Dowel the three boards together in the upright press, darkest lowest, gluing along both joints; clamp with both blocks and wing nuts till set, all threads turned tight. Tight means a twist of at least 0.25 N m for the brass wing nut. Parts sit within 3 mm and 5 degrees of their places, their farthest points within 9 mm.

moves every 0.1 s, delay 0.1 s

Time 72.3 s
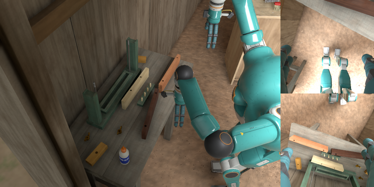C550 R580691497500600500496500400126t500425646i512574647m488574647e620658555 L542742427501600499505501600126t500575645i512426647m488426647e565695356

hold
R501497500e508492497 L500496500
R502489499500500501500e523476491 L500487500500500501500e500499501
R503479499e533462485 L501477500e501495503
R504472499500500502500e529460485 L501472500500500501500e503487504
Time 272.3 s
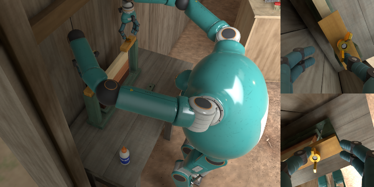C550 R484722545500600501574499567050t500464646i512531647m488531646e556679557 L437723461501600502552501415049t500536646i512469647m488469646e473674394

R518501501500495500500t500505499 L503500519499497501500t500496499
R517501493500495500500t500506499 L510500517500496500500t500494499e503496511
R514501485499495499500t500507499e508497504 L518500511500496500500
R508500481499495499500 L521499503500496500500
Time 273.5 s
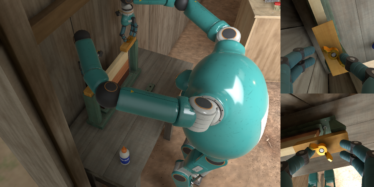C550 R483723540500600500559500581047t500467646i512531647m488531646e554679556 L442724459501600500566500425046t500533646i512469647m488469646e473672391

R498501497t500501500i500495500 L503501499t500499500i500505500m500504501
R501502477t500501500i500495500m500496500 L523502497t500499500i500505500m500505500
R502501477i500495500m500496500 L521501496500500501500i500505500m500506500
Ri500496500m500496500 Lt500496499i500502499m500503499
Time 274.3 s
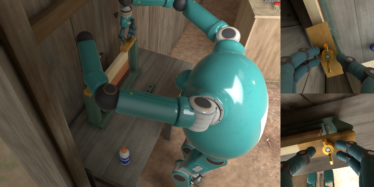C550 R482723536500600500556500583033t500472645i512521646m488523646e553679555 L445724458500600499568499427031t500526645i512478646m488478646e473672388

Rt500501500i500500501m500500501 Lt500490497i500508498m500508498
Rt500509498i500493499m500494499 L501500500t500496500i500504500m500504500
R500502500t500505500i500495500m500496500 L501499500t500497501i500504501m500504501
R500503500i500495500m500496500 L501498500t500499502i500502501m500503501
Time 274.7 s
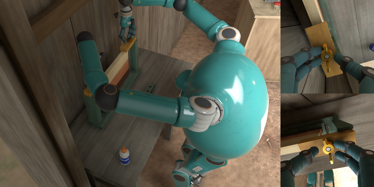C550 R482723536500600500556500583025t500477644i512519646m488520646e553679555 L445724458500600499568499427022t500521644i512482646m488482646e473672388

Rt500502501i500496501m500497501 L501499500t500497500i500504500m500504500
R500501500t500504500i500496500m500496500 Lt500495500i500505500m500506500
Rt500504500i500495500m500495500 Lt500495500i500505500m500505500
R500500500500503500500t500504500i500494500m500495500 L500500500500503500500t500496500i500505500m500500499
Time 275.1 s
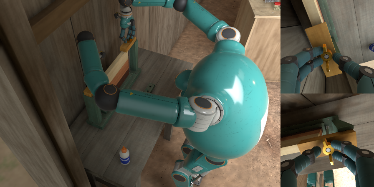C550 R482724536500600500556500583017t500481645i512514647m488516647e553679555 L446724458500600499568499427015t500518645i512485647m488485647e473672387

R500500500500514500500t500504500i500500499m500501500 L500500499500514500500t500495498i500504498m500505498e500498499
R500500499500525500500t500504500i500501499 L500501499500526500500t500485494i500511495m500513495
R500500499500530500500t500507497i500493497m500492497 L500500499500532499500t500477488i500519491m500521491
R500500500500531500500t500516492i500484494m500482493 L500500500500532499500t500475487i500521490m500521491
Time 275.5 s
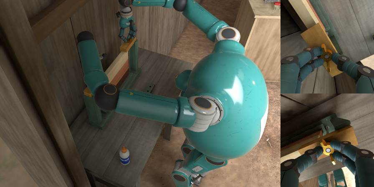C550 R482724536500600500575500566014t500484645i512514646m488517647e553679555 L446724458500600499546499411011t500515645i512487647m488487646e473672387

R500500500500531500500t500524487i500477490m500475489 L500500500500532500500i500522490m500521491
R500500499500531501500 L500500500500532500500e500500500
R500500499500531500500 L500500500500532500500
R500500499500532500500 L500500500500533500500
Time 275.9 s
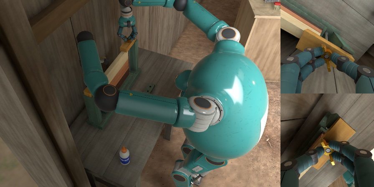C550 R482724537499600500597500525009t500486644i512511646m488514646e553679555 L445724458500600499501499400009t500514644i512487646m488488646e472673387

R499500499500532500500i500480491 L500500500500532500500
R499500499500531500500 L500500500500532499500
R499500499500531500500 L500502499500532499500t500481490m500519491e500501499
R499502499500531500500m500479491 L500502499500532499500
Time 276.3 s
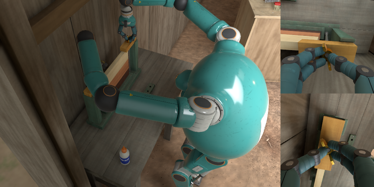C550 R483724537500600500598500478002t500492642i512509646m488513646e553678555 L445723458500600499454499411003t500509642i512488646m488491646e472674388

R499502499500531500500 L500502499500532499500
R499502499499531500500t500517491 L500502499500532499500
R498502499499531500500m500479490 L500502499500532499500
R498502499499531500500 L499502499500532499500
